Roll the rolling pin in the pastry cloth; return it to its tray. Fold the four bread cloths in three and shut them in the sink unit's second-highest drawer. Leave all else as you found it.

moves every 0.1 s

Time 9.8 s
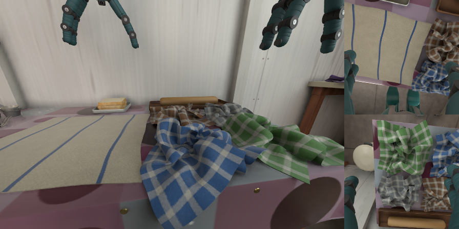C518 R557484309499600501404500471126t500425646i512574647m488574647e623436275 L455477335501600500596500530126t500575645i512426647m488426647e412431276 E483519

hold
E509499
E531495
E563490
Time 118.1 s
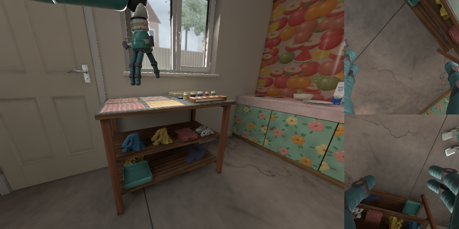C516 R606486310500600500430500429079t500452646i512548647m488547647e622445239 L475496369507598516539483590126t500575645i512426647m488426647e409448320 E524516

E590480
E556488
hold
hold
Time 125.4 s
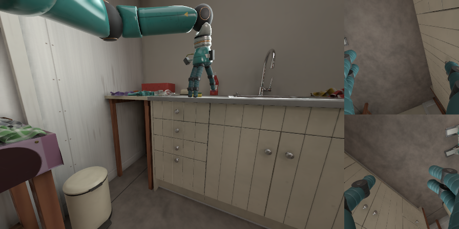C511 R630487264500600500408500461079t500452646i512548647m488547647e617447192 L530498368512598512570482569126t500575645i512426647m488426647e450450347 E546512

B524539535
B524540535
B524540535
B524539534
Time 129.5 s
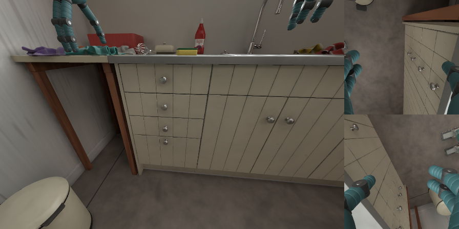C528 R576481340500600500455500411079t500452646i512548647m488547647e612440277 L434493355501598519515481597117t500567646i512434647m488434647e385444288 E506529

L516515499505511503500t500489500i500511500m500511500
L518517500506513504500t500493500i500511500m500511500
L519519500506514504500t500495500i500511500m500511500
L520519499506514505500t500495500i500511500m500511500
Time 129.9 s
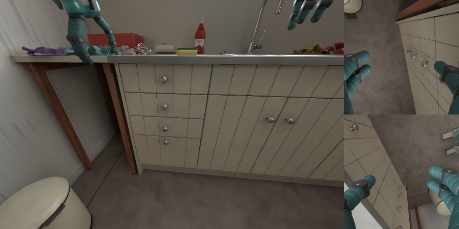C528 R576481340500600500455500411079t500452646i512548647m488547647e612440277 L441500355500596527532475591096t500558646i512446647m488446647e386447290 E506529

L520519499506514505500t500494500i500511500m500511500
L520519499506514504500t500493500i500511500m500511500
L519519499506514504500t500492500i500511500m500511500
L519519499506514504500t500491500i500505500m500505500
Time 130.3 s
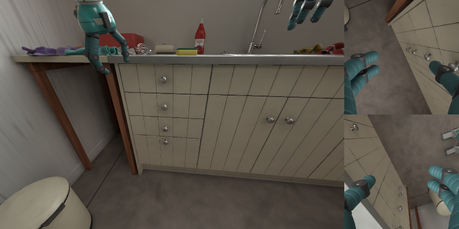C528 R576481340500600500455500411079t500452646i512548647m488547647e612440277 L451509355499593537555470578072t500549646i512460647m488460647e389450293 E506529

L519520499506514504500t500491500i500505500m500505500
L519519500506514504500t500491500
L519519500506514504500t500501500i500503500m500503500e508506507
L519519500506513504500t500488498i500512498m500512498
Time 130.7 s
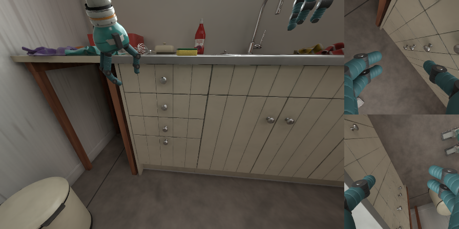C529 R576481340500600500455500411079t500452646i512548647m488547647e612440277 L459518356502589545572468562062t500542646i512463647m488463647e392454296 E506529

L519519500506514505500t500497499i500503499m500503499
L518520502507513506500t500485498i500508499m500508499
L516520506508512506500t500502501i500494501m500494501
L515520510508511507500
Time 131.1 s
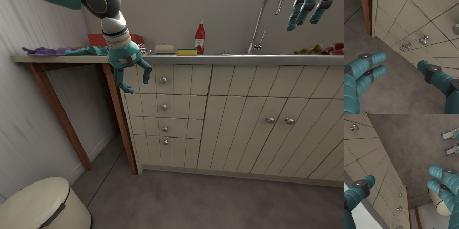C528 R576481340500600500455500411079t500452646i512548647m488547647e612440277 L467527358503584553585469543049t500534645i512468646m488468646e397459300 E506529

L514521512508510508500t500506501
L514521513509510508500
L514521513509510508500
L513521514509511508500
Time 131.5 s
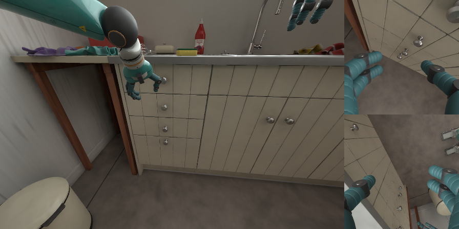C528 R576481340500600500455500411079t500452646i512548647m488547647e612440277 L473536364502577563594477526057t500538646i512464647m488463647e404466305 E506529

L513521514509510508500e518513508
L513521513510510508500
L514520513510510508500
L514521514509510508500
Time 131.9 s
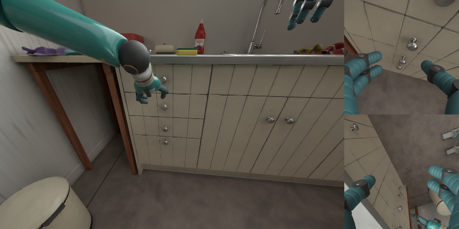C528 R576481340500600500455500411079t500452646i512548647m488547647e612440277 L479544370503568573599487508057t500538646i512463647m488463647e412472308 E506529

L513521514509510508500
L512520512509510507500e517514503
L512519511508509507500e522502506
L510515508505507505500e529486510
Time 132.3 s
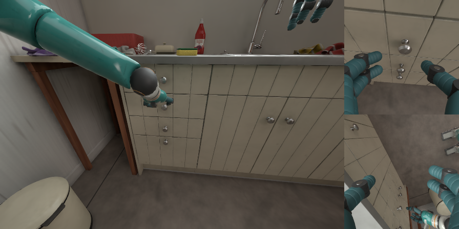C528 R576481340500600500455500411079t500452646i512548647m488547647e612440277 L484552376506560580600497495057t500538646i512463647m488463647e420477310 E506529

L505508506503504503500e529476510
L501502504502502502500e518482505
Le506494501
L499500500
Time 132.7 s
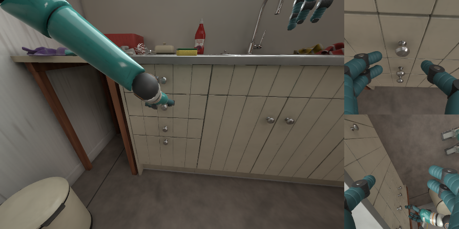C528 R576481340500600500455500411079t500452646i512548647m488547647e612440277 L485554377508557582600500490057t500538646i512463647m488463647e428471312 E506529

hold
L500500500
L500502503
L500505507
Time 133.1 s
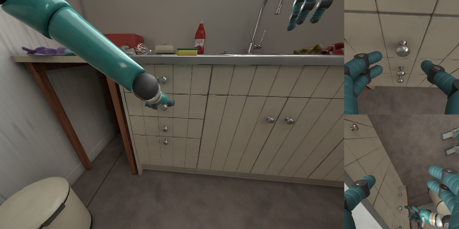C528 R576481340500600500455500411079t500452646i512548647m488547647e612440277 L485555378508557582600500490057t500538646i512463647m488463647e428471312 E506529

L501508512
L502510515
L502511517500499500500
L502511517
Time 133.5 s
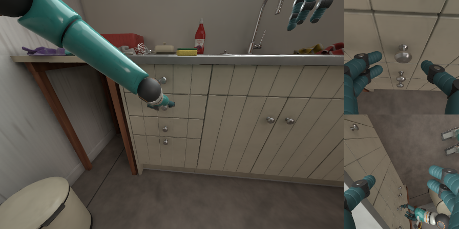C528 R576481340500600500455500411079t500452646i512548647m488547647e612440277 L486559385507558581600500491057t500538646i512463647m488463647e432475312 E506529

L502510514
L501508512
L500507509
L501505507
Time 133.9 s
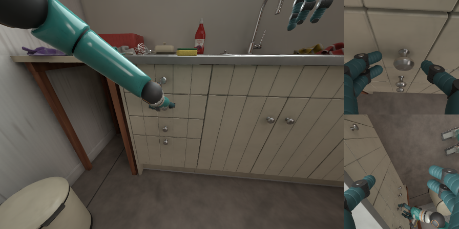C528 R576481340500600500455500411079t500452646i512548647m488547647e612440277 L486563390507558581600500491057t500538646i512463647m488463647e435480312 E506529

L501504506
L501502505
hold
L500501500
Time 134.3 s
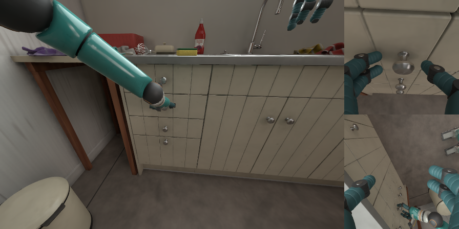C528 R576481340500600500455500411079t500452646i512548647m488547647e612440277 L486564392507557582600500491057t500538646i512463647m488463647e437481311 E506529

hold
L500500500
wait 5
Lt500495500i500505500m500505500
hold
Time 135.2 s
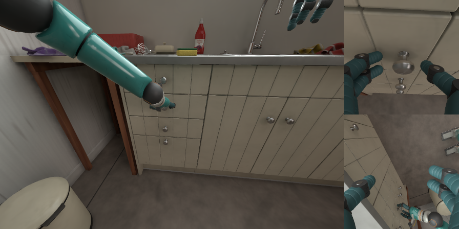C528 R576481340500600500455500411079t500452646i512548647m488547647e612440277 L486564392507557582600500491056t500537646i512464647m488464647e437481311 E506529

Lt500495500i500505500m500505500
Lt500495500i500505500m500505500
Lt500495500i500506500m500505500
Lt500495500i500506500m500505500
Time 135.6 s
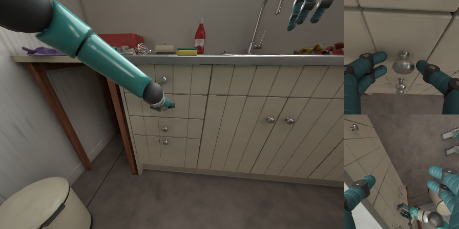C528 R576481340500600500455500411079t500452646i512548647m488547647e612440277 L486564392507557582600500491041t500530646i512472647m488471647e437481311 E506529

Lt500495500i500506500m500505500
Lt500494500i500506500m500505500
Lt500498500i500506500m500505500
L500500500t500500499i500506500m500505500
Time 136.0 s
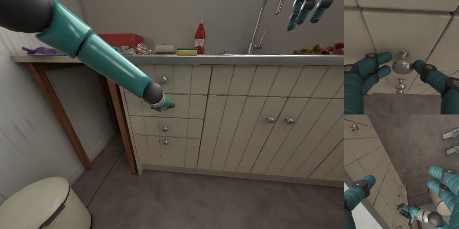C528 R576481340500600500455500411079t500452646i512548647m488547647e612440277 L486564392507558581600500491032t500526646i512478647m488477647e437481311 E506529

L500500500i500506500m500505500
Li500506500m500505500
Li500506500m500506500
Lt500500501i500506500m500500499
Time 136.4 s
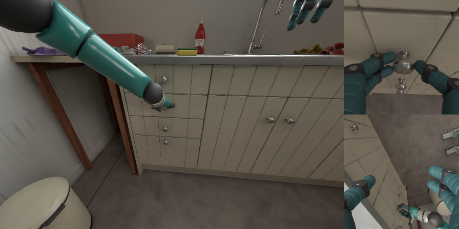C528 R576481340500600500455500411079t500452646i512548647m488547647e612440277 L486564392507557582600500491028t500527645i512484647m488480647e437481311 E506529

Li500506499m500500499
Lt500494499i500505498m500507498
Lt500481494i500513494m500517495
Lt500475489i500518491m500522492
Lt500476490
Lt500475489i500519491m500523491
Lt500472487i500521490m500526489
Lt500469485i500524488m500528487
Lt500468484i500524488m500530487
L500500498i500525487m500529487
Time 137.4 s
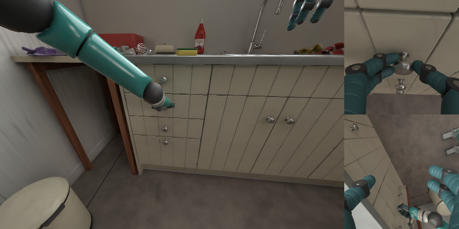C529 R576481340500600500455500411079t500452646i512548647m488547647e612440277 L486564392507558581600500491022t500524644i512489646m488481647e437481311 E506529

L500500496
L499500493
L499500492500500499500
L499500490
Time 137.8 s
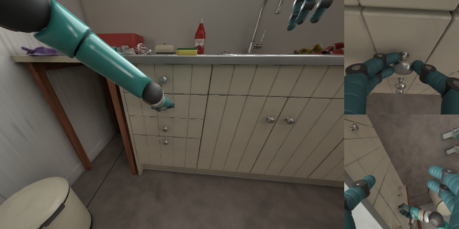C529 R576481340500600500455500411079t500452646i512548647m488547647e612440276 L486564391508557582600500491022t500524645i512489646m488481647e436481311 E506529

L499500488
L499500486
L499500486
L498500485
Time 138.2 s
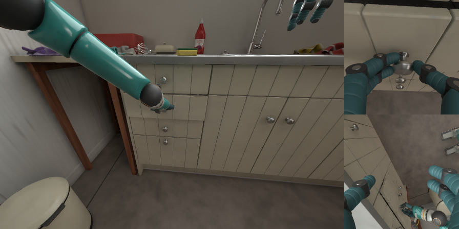C529 R576481340500600500455500411079t500452646i512548647m488547647e612440277 L486564386508557582600500491022t500524644i512489646m488481646e434480311 E506529

L498500483
L498500481
L497500479
L497500477
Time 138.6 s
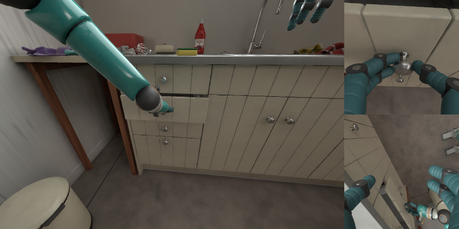C529 R576481340500600500455500411079t500452646i512548647m488547647e612440277 L485564378508557582600499491022t500524644i512490646m488481646e438473313 E506529

L496500476
L496500475
L496500475
L496500476
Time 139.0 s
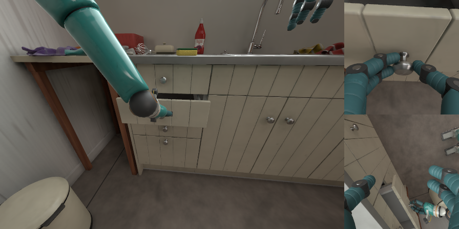C529 R576481340500600500455500411079t500452646i512548647m488547647e612440277 L485564368508557582600499490021t500524644i512490646m488482646e445465313 E506529

L496500476500499501500
L495500475
L495500475
L495500475
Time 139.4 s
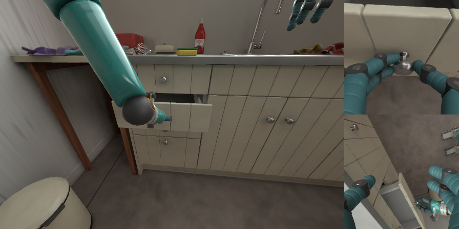C529 R576481340500600500455500411079t500452646i512548647m488547647e612440277 L484564358508557582600500491021t500524645i512490646m488482646e448463313 E506529

L495500476
L495500475
L495500475
L495500476
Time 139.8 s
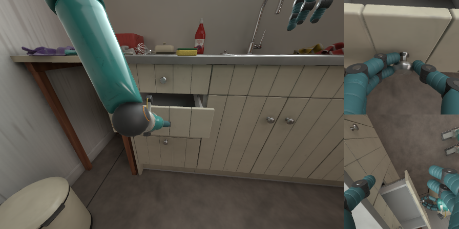C529 R576481340500600500455500411079t500452646i512548647m488547647e612440277 L483564348508557582600500490021t500524644i512490646m488482646e452462313 E506529

L495500478
L496500483
hold
L497500497
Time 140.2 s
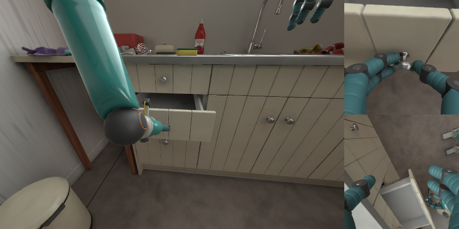C529 R576481340500600500455500411079t500452646i512548647m488547647e612440277 L482564343508557581600500490021t500524644i512490646m488482646e453462313 E506529

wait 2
L497500498
L497500495
L497500493
L497500492
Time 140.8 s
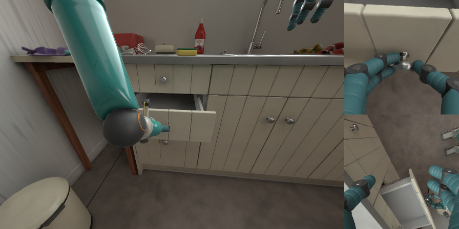C529 R576481340500600500455500411079t500452646i512548647m488547647e612440277 L482564342508557582600500491021t500524644i512490646m488482646e453462312 E506529

L497500492
L497500492
L497500493
L497500493
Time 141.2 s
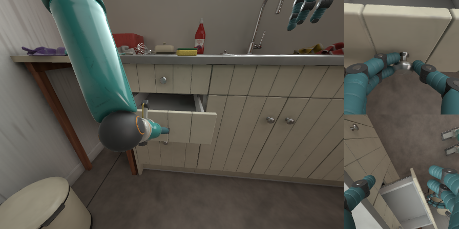C529 R576481340500600500455500411079t500452646i512548647m488547647e612440277 L482564340508557582600500490021t500524644i512490646m488482646e454463312 E506529

L497500493
L497500492
L497499492
L497499492
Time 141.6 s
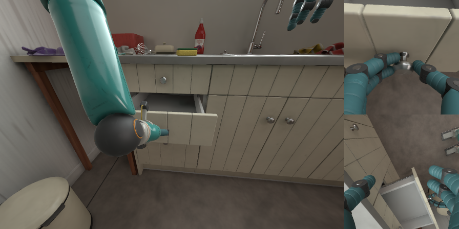C529 R576481340500600500455500411079t500452646i512548647m488547647e612440277 L482564337508558581600500490021t500524644i512490646m488482646e454463312 E506529

L497500493
L497500493
L497499493
L497500492
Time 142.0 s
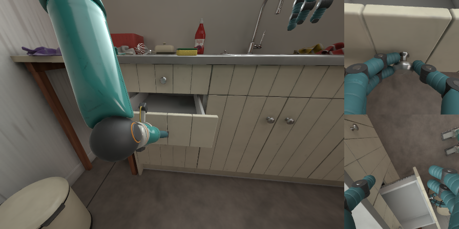C529 R576481340500600500455500411079t500452646i512548647m488547647e612440277 L482564335508557581600500491021t500524645i512490646m488482646e454464312 E506529

L498500492
L498499492
L498499493
L498500493
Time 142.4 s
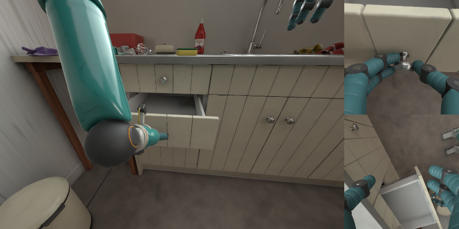C529 R576481340500600500455500411079t500452646i512548647m488547647e612440277 L481564332508558581600500491021t500524644i512490646m488482646e455465312 E506529

L498500492
L498499492
L498499492
L498500493
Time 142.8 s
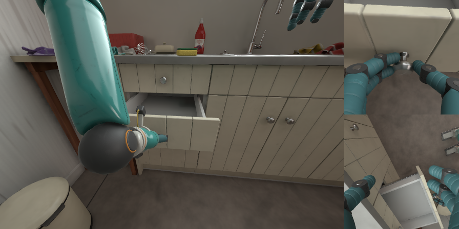C529 R576481340500600500455500411079t500452646i512548647m488547647e612440277 L481564330508558581600500491021t500524644i512490646m488482646e455466312 E506529

L498500492
L498499492
L498499492
L498499493
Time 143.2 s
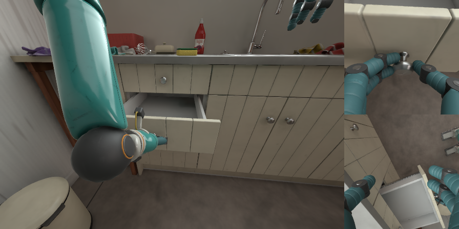C529 R576481340500600500455500411079t500452646i512548647m488547647e612440277 L481564327508558581600500491021t500524644i512490646m488482646e455467312 E506529

L498499493
L498500492
L498500492
L498499492
